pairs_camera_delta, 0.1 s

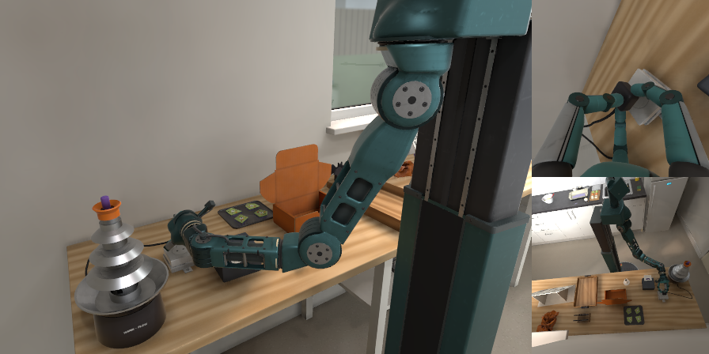R -256 171 1002, -40 29 87, 31 93 -17, 21, tips 0 -4 143, 23 13 152, -23 13 152. Base. Camera 1387, -3 -93 -36

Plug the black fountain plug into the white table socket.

position x=+0 y=+10 z=+5 rotation rx=+0.9 ry=+0.2 rz=+0.9 grip=-15 thumb thumb_x=+0 thumb_y=+4 thumb_z=-2 index index_x=-34 index_y=-20 index_z=-21 middle middle_x=+33 middle_y=-19 middle_z=-21 | base forward=+0 left=+0 turn_left=+0.0
